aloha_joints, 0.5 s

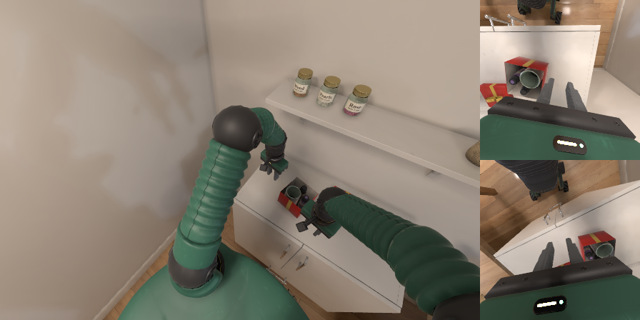R joints -20 31 23 107 -26 41 59, 432 62 1076, 14 -1 -99, 1 100 0, 30. L joints 19 35 3 104 2 33 -18, 517 323 1048, 14 0 -99, 1 100 0, 30. Torso joints 782. Base. Head 49 51. Camera 84 59 1763, 41 47 -78, 75 -66 0
[0.331, 0.602, 0.050, 1.819, 0.027, 0.584, -0.320, 0.27, -0.344, 0.546, 0.394, 1.866, -0.455, 0.709, 1.024, 0.27, 0.782, 0.000, 0.000, 0.000, 0.848, 0.895]

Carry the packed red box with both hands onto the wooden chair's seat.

[0.210, 0.829, 0.039, 1.638, 0.027, 0.455, -0.224, 0.27, -0.473, 0.874, 0.276, 1.570, -0.621, 0.616, 1.138, 0.27, 0.782, 0.000, 0.000, 0.000, 0.848, 0.895]
